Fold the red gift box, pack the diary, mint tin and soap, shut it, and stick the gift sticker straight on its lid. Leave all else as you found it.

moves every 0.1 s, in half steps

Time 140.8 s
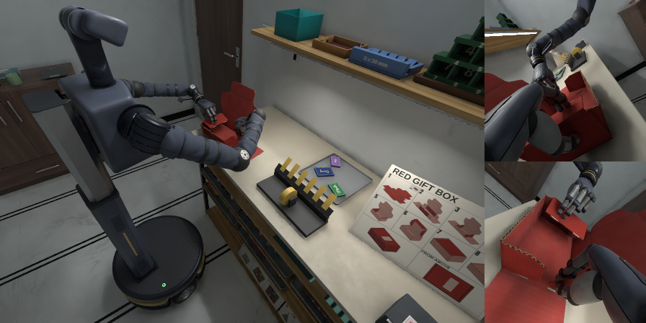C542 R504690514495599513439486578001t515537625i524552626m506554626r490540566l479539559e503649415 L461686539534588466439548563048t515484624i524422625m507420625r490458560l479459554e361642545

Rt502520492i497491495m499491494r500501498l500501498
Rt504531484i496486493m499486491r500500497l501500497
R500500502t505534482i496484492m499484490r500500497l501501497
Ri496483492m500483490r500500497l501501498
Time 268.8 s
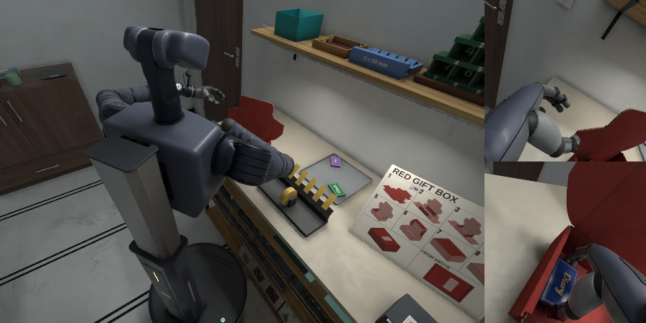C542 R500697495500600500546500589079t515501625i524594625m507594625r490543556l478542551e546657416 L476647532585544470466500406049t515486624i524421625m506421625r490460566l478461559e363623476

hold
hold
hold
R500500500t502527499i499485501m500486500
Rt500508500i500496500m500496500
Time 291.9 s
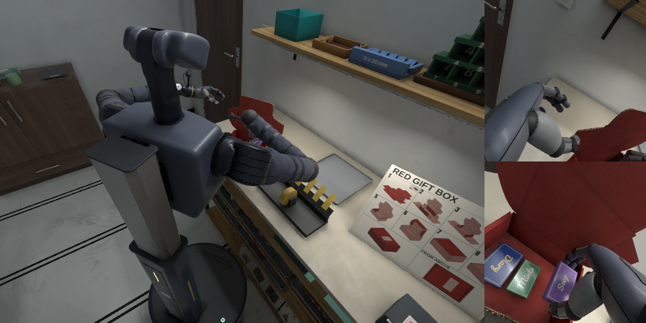C542 R524680482504600498546500589066t516506625i523587625m506587625r490543556l478542551e566651404 L476647532585544470466500406049t515486624i524421625m506421625r490460566l478461559e363623476

R503580504497500494500
R501568504499500496500
R500552502500500498500
R500538500
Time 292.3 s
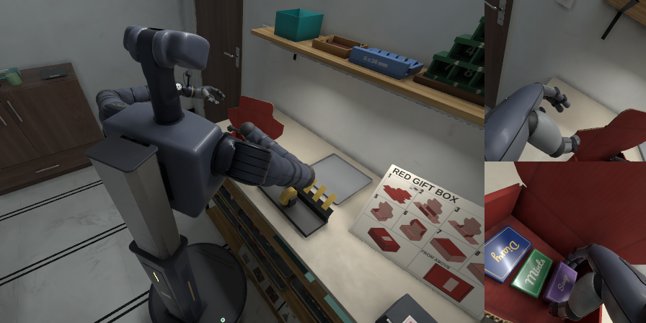C542 R524694483507600497546500589066t515506624i523587625m506587625r490543556l478542551e563656401 L476647532585544470466500406049t515486624i524421625m506421625r490460566l478461559e363623476

R500518500
hold
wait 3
Rt501518499i500491500m500492499
Rt501500500i500499500m500499500
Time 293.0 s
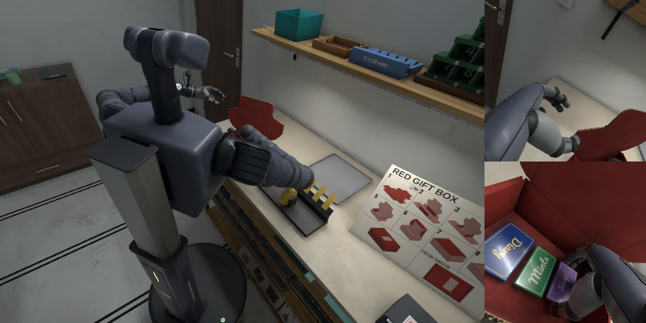C542 R524698483507600496546500589066t515506624i523587625m506587625r490543556l478542551e562657401 L476647532585544470466500406049t515486624i524421625m506421625r490460566l478461559e363623476

Rt500498500i500501500m500501500
Rt500498500i500503500m500503500
Rt500498500i500504500m500504500
Rt500495500i500506500m500506500r500499502l500499502
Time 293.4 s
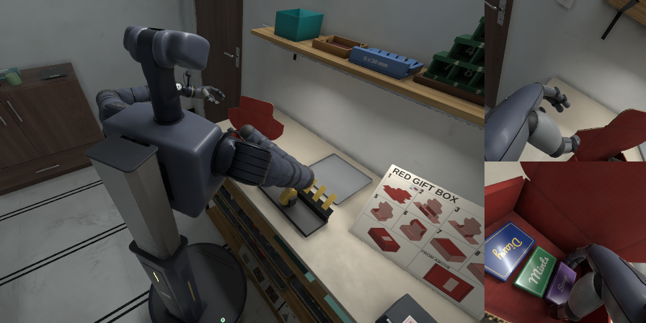C542 R524698483507600496546500589073t515503624i523590625m506590626r490543556l478542551e562657401 L476647532585544470466500406049t515486624i524421625m506421625r490460566l478461559e363623476

Rt500496500i500504500m500504500r500497503l501498506
Rt500498500r500498506l500498505
Rr500499504l501497506
Rl501498506
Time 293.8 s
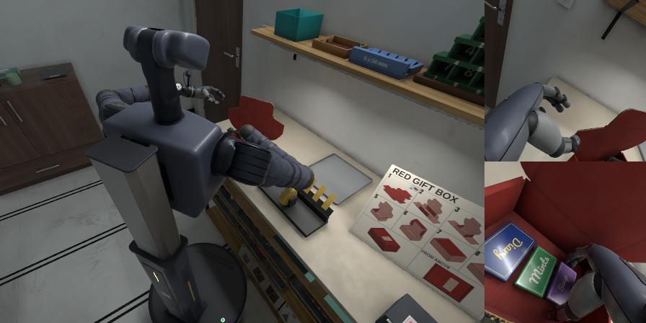C542 R524698483507600496546500589080t515499624i523594625m506594626r490540561l478539557e562657401 L476647532585544470466500406049t515486624i524421625m506421625r490460566l478461559e363623476

Rr500500502l501499506
Rr500500502l500501505
Rr500500502
Rr500500502
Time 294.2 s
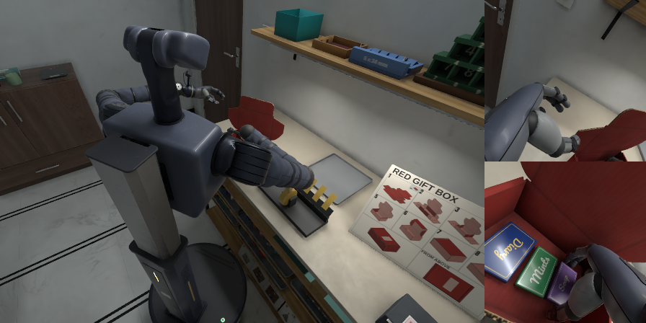C542 R524698483507600496546500589080t515499624i523594625m506594626r490540564l479539563e562657401 L476647532585544470466500406049t515486624i524421625m506421625r490460566l478461559e363623476

R500484500r500500502
R500456500l500501500e510480511
R500420498l501500499e515468518
R499392494502500502500l500500497e517462522
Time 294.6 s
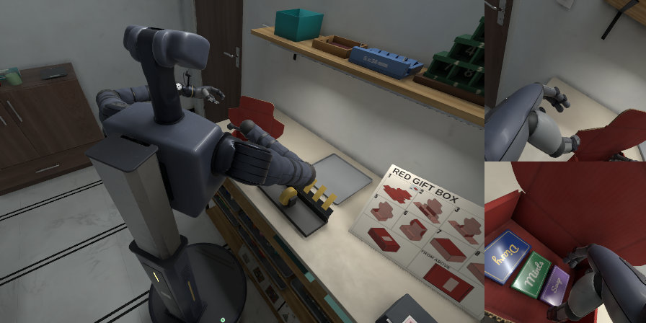C542 R524689483507600497546500589080t515499624i523594625m506594626r490540566l479540563e564653403 L476647532585544470466500406049t515486624i524421625m506421625r490460566l478461559e363623476

R517390481508502511500
R552406466516506526500
R584432453524510537500l500500499
R607458444531512544500
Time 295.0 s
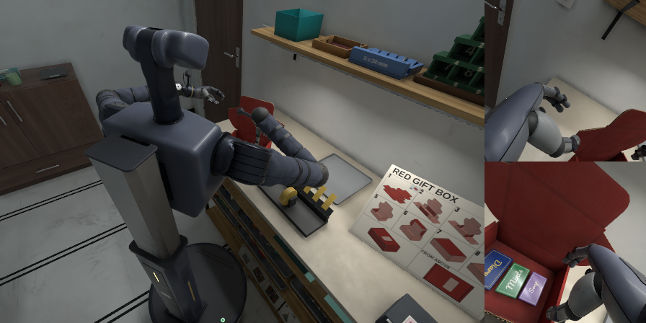C542 R533669477491599508549498587080t515499624i523594625m506594626r490540566l478539561e574648392 L476647532585544469466500406049t515486624i524421625m506421625r490460566l478461559e363623476

R611474447533514548500e567474322
R609480458533514548500
R599482483535514547500
R589486515535514547500
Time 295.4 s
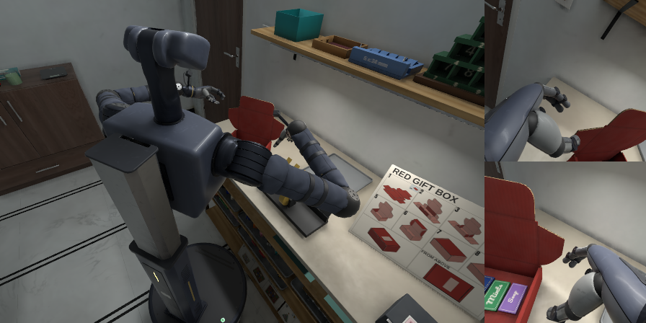C542 R554664470460585534559495581080t515499624i523594625m506594626r490540566l478539560e585641358 L476647532585544470466500406049t515486624i524421625m506421625r490460566l478461559e363623476

R580488549535512545500
R570492579533512546500
R561496596533514546500
R556498603533514544500
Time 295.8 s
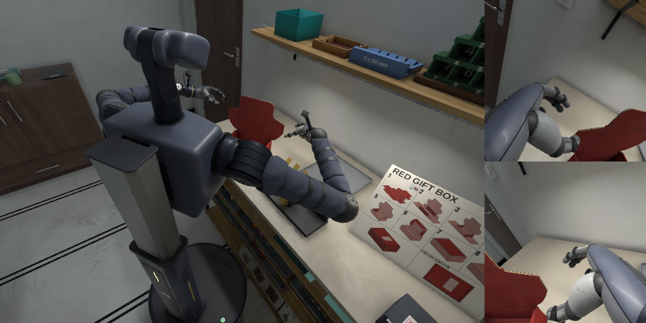C542 R569660485440557556567498574080t515499624i523594625m506594626r490540566l478539560e582646360 L476647532585544470466500406049t515486624i524421625m506421625r490460566l478461559e363623476

R540500581525510533500 L500500500
R518500542513506516500
hold
R496500501
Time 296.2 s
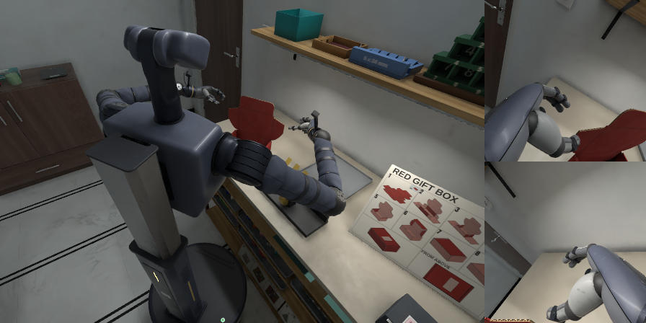C542 R575660496435540565571500570080t515499624i523594625m506594626r490540566l478539560e579651368 L476647532585544470466500406049t515486624i524421625m506421625r490460566l478461559e363623476

hold
R490504503t500508500i500492500m500492500 L519498491503504506500t500491500i500508500m500508500
R483506507t500512500i500488500m500488500 L553492478506514515500t500488500i500512500m500511500
R479508509t500512500i500488500m500488500 L578490466509520521500t500498500i500501500m500501500
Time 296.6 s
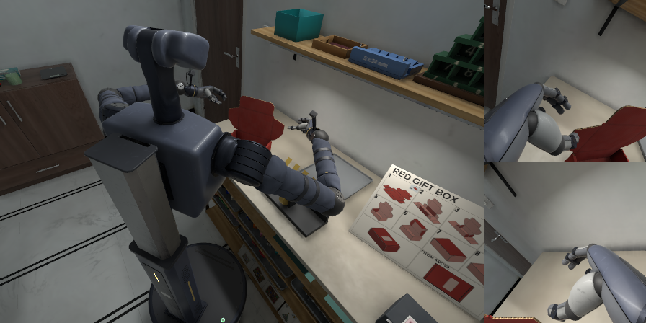C542 R573660496436540565571500570072t515503624i523590625m506590626r490540566l478539560e578652369 L479647531582547468464500407041t515481624i524425625m506425625r490460566l478461559e366621478

R481508509t500503500i500499500m500499500 L578498464507516519500t501490498i499504499m500503499r500500499e556472536
R479508509t501514499i500493500m500493499r500500498l501500498 L568508468506510511500t500499500i500503500m500503500r500501500e547478527
R477506509500500498500t500499500i500499500m500499500r500500501l501500499 L556516469503504506500t500497500i500504500m500504500r500500501
R475506510t501513498i500492499m500491498r500500499l501500498 L549522473t499500501i500502501m500503501r500500501
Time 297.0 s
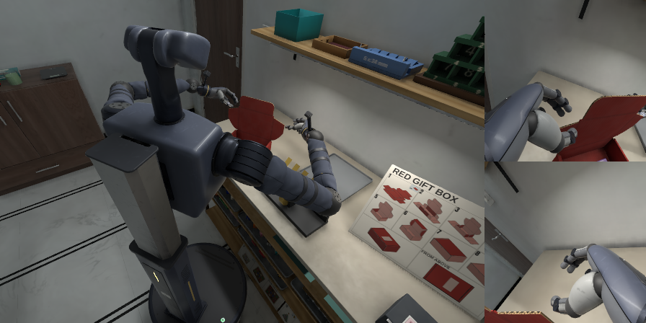C542 R568662498436541565571500570048t515517624i523580625m506580625r490540565l479539559e577654370 L495649522573557462454500411028t515475624i524432625m506431625r490460566l478461559e376617484

R475506510t500498500i501500500m500499500r500500501l500500501 L549522473t501488498i499505499m500505499r500499499l501500499
R483506507 L539516478t500499500i500501500m500501500r500500499l500500501
Ri500502500m500503501 L520508487
R498500500
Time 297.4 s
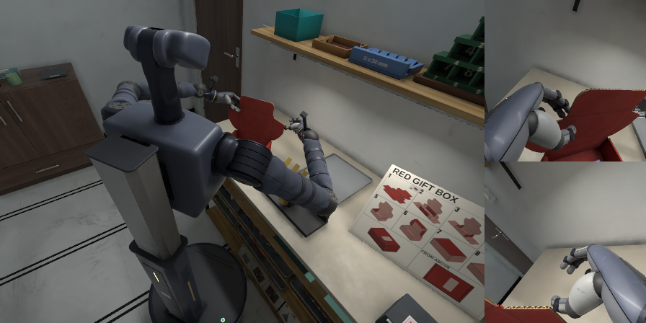C542 R565663500436541565571500570048t515516624i524579625m506579625r490540566l479539560e575656372 L503652518573558462454500411023t515471624i523434625m506433625r490460566l478461560e382618486

hold
Rt500499500 Ll501500500
hold
Lt500497500i500504500m500503500
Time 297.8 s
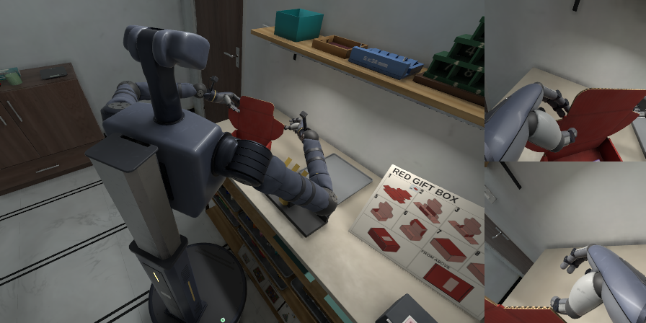C542 R565663500436541565571500570050t515515624i524579625m506579625r490540566l479539560e575656372 L503652518573558463454500411025t515473624i524433625m506433625r490460566l479461560e382618486

Lt500496500i500505500m500504500
Li500505500
Lt500497500i500505500m500504500
Lt500497500i500505500m500504500
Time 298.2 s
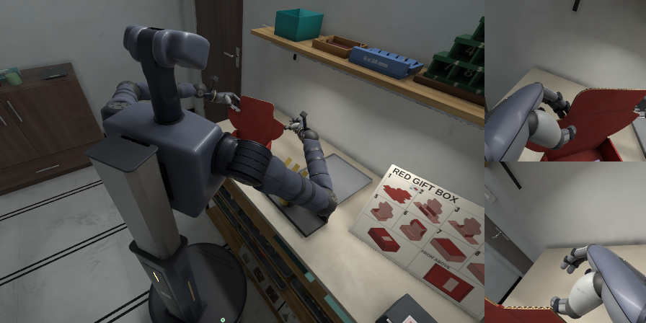C542 R565663500436541565571500570050t515515624i524579625m506579625r490540566l479539560e575656372 L503652518573558463454500411015t515469624i524440625m506438625r490460566l479461560e382618486

Lt500497500i500505500m500504500
Lt500497500i500505500m500504500
Lt500497501i500506500m500504501
Lt500497500i500506499m500504500
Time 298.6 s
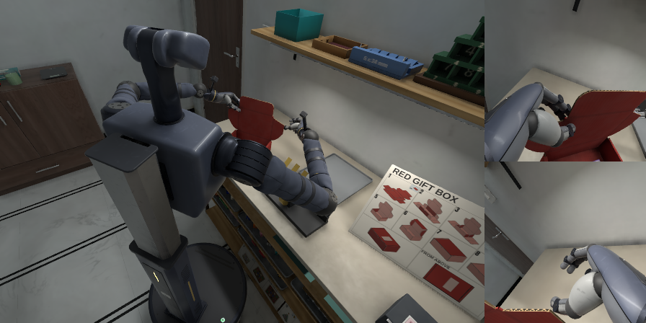C542 R565663500436541565571500570050t515514624i524579625m506579625r490540566l479539560e575656372 L503652518573558463454500411006t515465625i524445626m506443626r490460566l479461560e382618486

L500500500t500496500i500500499m500505500
Lt500494500m500505500
Lm500505500
Lt500498500m500501500
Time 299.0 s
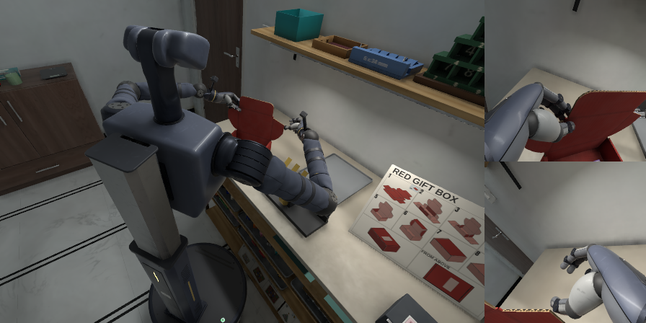C542 R565663500436541565571500570050t515514624i524579625m506579625r490540566l479539560e575656372 L503652518573558463454500411001t515462625i524445625m506447626r490460566l479461560e382618486

Lt501489496i499505499m500506497r500500499l500500499
Lt502478490i497511496m499511493r500500497l500500497
Lt503471485i497514494m499515490
Lr500500497l501500497
Li497514494m500516491r500500497l501499498
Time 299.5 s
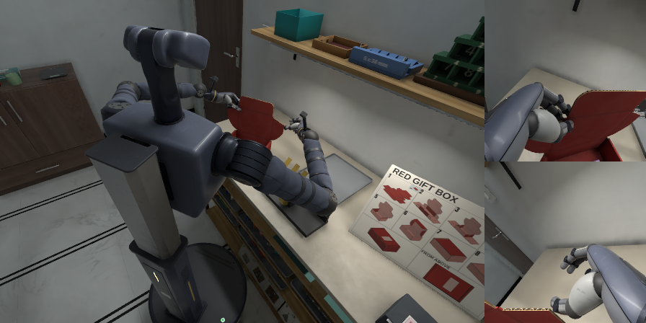C542 R565663500436541565571500570050t515514624i524579625m506579625r490540566l479539560e575656372 L503652518573558463454500411000t515459624i524447624m503448625r490460562l479460556e382618486

R497500494 L498502500t504472486m502515492l501499498
R495500491 Lr500500497l500500498
R494498485500498500500e508494485 L500504500
R489498481500496500500e512490482 Lt503472486r500499497l500500498
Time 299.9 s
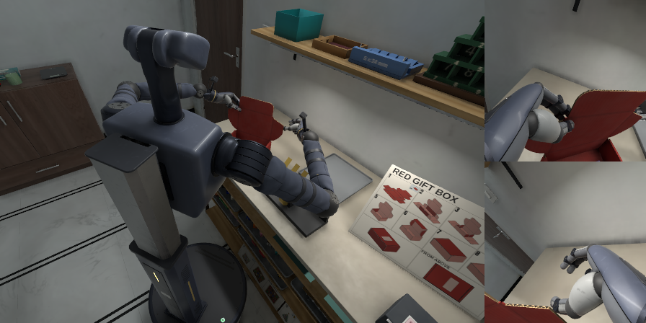C542 R564663498435541564570500571050t515515624i524579625m506579625r490540566l479539560e575656370 L503652518573557463454500411000t516459624i523447625m505448625r490460559l479460554e382618486

R482496474500492500500 L500504500
R473498470500486500500 Ll500499498
R464496473500482500500
R456498478500480500500 L498504500r499499499l500499498
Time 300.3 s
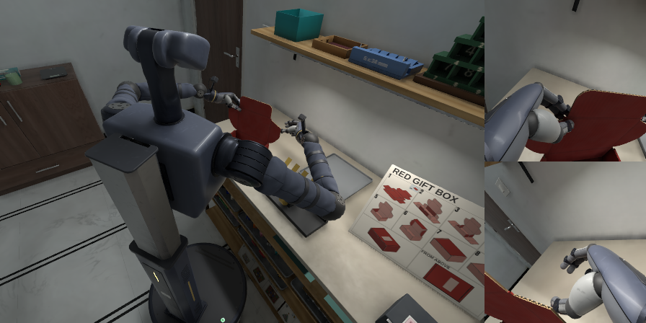C542 R558662492430541559564500577050t515515624i524579625m506580625r490540566l479539560e578653365 L503652518573557463454500411000t515459624i523447625m506447625r490459557l478459552e382618486

R452496489500480500500
R453498497500482500500
R470498500500488500500 Lm499516490r500498499
hold
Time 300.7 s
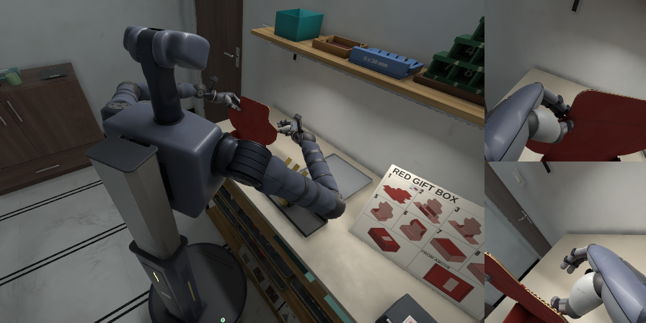C542 R549662490423541549554499584050t515515624i524579625m506580625r490540566l479539560e579652366 L503652518573558462454500411000t515459624i523447625m506447626r490457556l478458551e382618486

hold
hold
R522500497
R545500489t500499501
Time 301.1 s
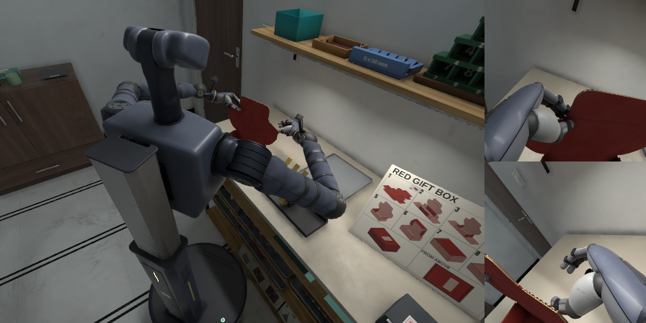C542 R551662490423541549554500584050t515515624i524579625m506580625r490540566l479539560e579652366 L503652518573558463454500411000t515459624i523447625m507447626r490457556l478458551e382618486

R559500473
R558500455498502498500 L500504500
R536492440493508491500t500500499
R504486435488512486500
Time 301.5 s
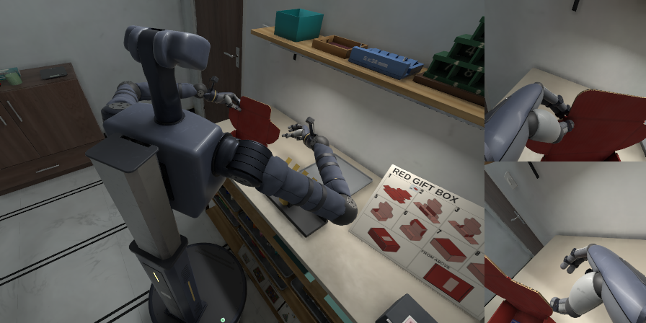C542 R562661479427546551557500582050t515514625i524579625m506580625r490540566l479539560e582646357 L503652518572558463454500411000t516459624i523447625m507447625r490457556l478459551e382618486

R475484441485514482500
R460482449485516480500e502480459
R469484468489514483500e493506477 Lt502473487m498517490
R488492486e495508493
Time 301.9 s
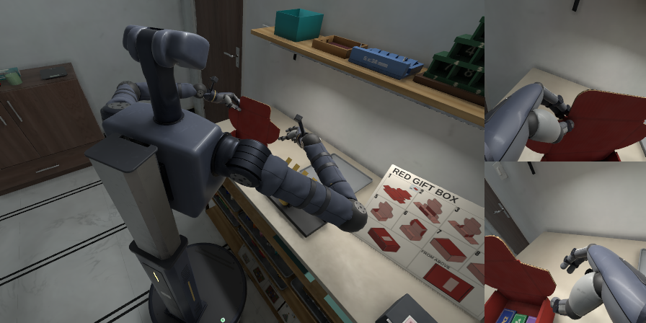C542 R556658470439559553565499576051t515514624i524579625m506580625r490540566l479539560e584640347 L503652518573558463454500411000t515459624i523447625m506447626r490457556l478459551e382618486

hold
hold
hold
hold
R500502502 L498506500
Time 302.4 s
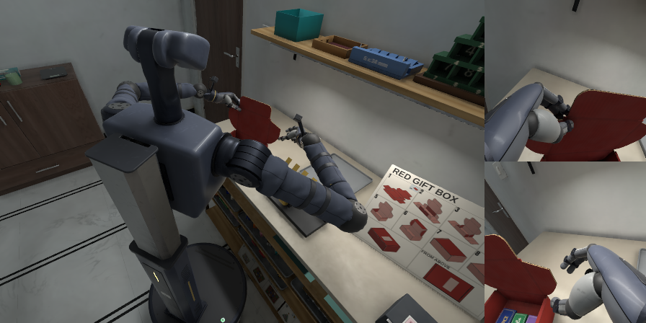C542 R556658470439559553565500576051t515514624i524579625m506580625r490540566l479539560e584640347 L503652518573558463454500411000t515459624i523447625m505447626r490457556l478459551e382618486

Re498496500 Le500494500
Re496490499 Le502490500
R498502500e493484497 Le504486497
Re491480497 Le504484497
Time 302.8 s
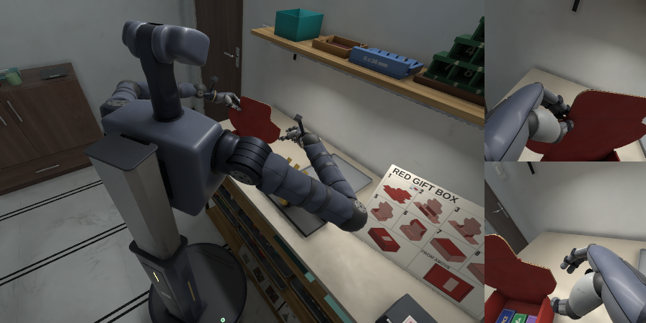C542 R556658470439559553565500576051t515514624i524579625m506580625r490540566l479539560e583638347 L503652518573558463454500411000t515459624i523447625m505447626r490457556l478459551e382616486

Re491478497 Le504482497
Re491476497 Le506482497
Re491476497 Le506480497
R500500500e492478499 Le506482497
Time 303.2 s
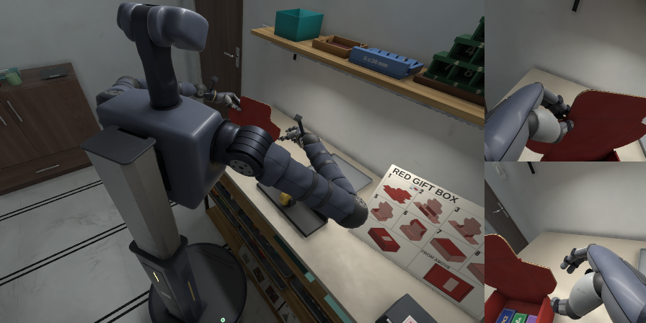C542 R556659470439559553565500576051t515514624i524579625m506580625r490540566l479539560e581633347 L503652518573558463454500411000t515459624i523447625m505447626r490457556l478459551e383611486

Re492482499 Le506484497
Re494484499 Le504488497
L498504500
Re498494500 Lt502474487m500517489e502496500
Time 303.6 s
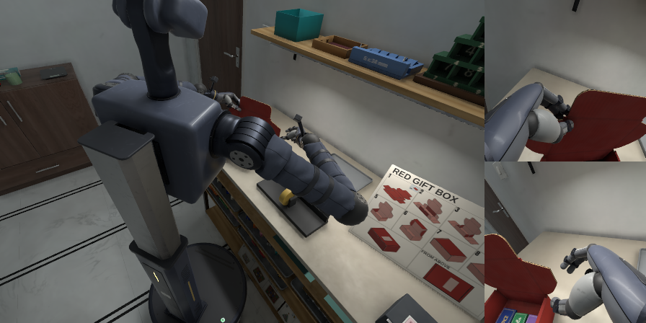C542 R556659470439559553565500576051t515514624i524579625m506580625r490540566l479539560e580630346 L503652518573558463454500411000t515459624i523447625m505447626r490457556l478459551e384609485

hold
hold
hold
hold
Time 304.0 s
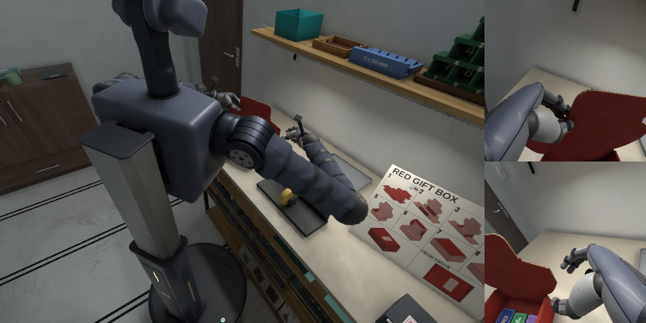C542 R556659470439559553565500576051t515514624i524579625m506580625r490540566l479539560e580630346 L503652518573558463454500411000t515459624i523447625m506447625r490457556l478459551e384608485

R502502528500492500500t500505500i500495500m500495500
R504504552500484500500t500503500i500496500m500496500
R492506554500488500500t500510499i500496500m500495499r500500499l500500499
R476510540498494500500t500502500i500498500m500497500r500500501l501500500 L500504502
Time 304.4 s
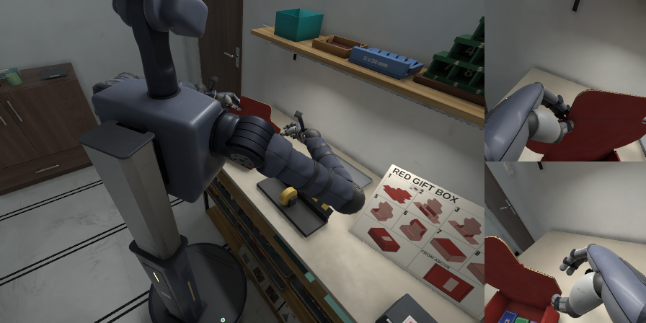C542 R555660479435559548559500581040t515520624i524575625m506575625r490540566l479539559e581630355 L503652518573558463454500411000t515459624i523447625m506447625r490457556l478459551e384608485

R462512528t500503500i500496500m500495500r500500501
R463508524t500502501i500496501
R476506516i500496500m500496500
Rt500501500i500499500m500499500
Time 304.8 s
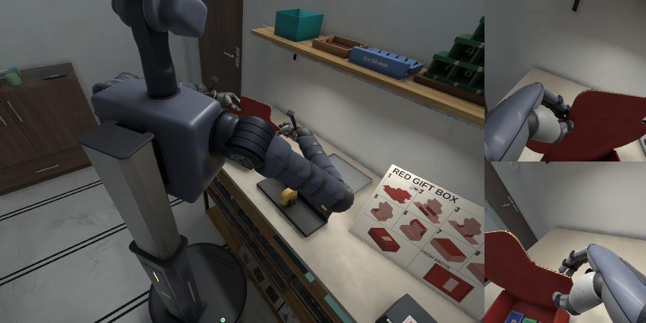C542 R549661483434559547558500581034t515522624i524571626m506570625r490540567l479539560e578636361 L503652518573558463454500411000t515459624i523447625m506447625r490457556l478459551e384608485

Rt501514497i499492498m500493498r500500498l500500498
Rt500502500i500499500m500499500r500500499l499500500
Rt500507499i500496500m500497500r500500499l500500499
Rt499500501i501498501m500497501r500500501l500500501
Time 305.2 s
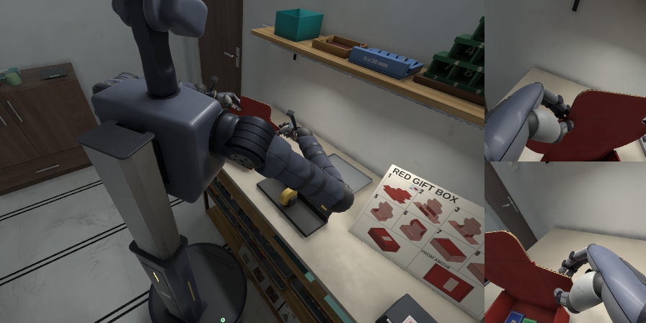C542 R549661483434559547559500581024t515528624i523567625m506567625r490540565l479539559e578636361 L503652518573558463454500411000t515459624i523447625m506447625r490457556l478459551e384608485

R500500500
Rt500501501i500496500m500496500 Lt501474488
Rt500503501i500495500m500495500
Rt500504500i500495500
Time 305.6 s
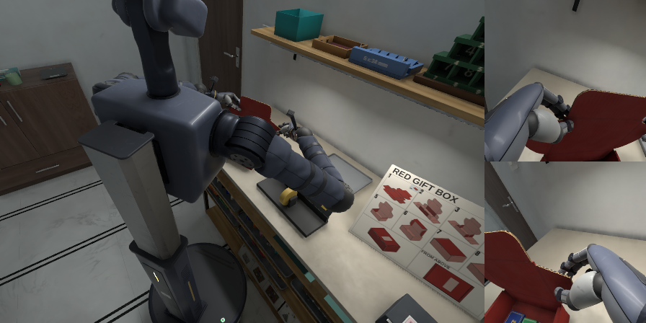C542 R549661483434559547559500581016t515531624i524562625m506562625r490540566l479539560e578636361 L503652518573558463454500411000t515459624i523447625m506447625r490457556l478459551e384608485

Rt500505500i500495500m500496500
Rt500505500i500495500m500495500
Rt500504500i500495500
Rt500505500i500494500m500495500
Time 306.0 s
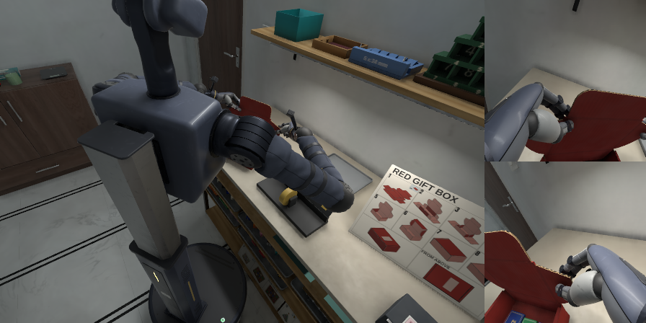C542 R549661483434559547559500581005t515536625i524556626m506556625r490540566l479539560e578636361 L503652518573558463454500411000t515459624i523447625m506447625r490457556l478459551e384608485

Rt500505500i500494500m500495500
Rt500505500i500499500
Rt501512495i498493496m500496497r500500499l500500499
Rt503526488i496486493m499490493r500500497l500500497
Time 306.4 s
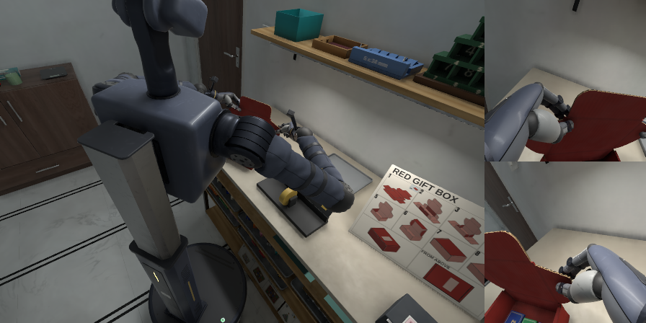C542 R549661483434559547559500581000t515539625i524554626m506553625r490540566l479539559e578636361 L503652518573558463454500411000t515459624i523447625m506447625r490457556l478459551e384608485

Rt505535481i495481491m498485490l501500497
Rt504533482r500500497
Rt504533482i495481491r500500497l501501498
Ri497481491r500500497l501500498
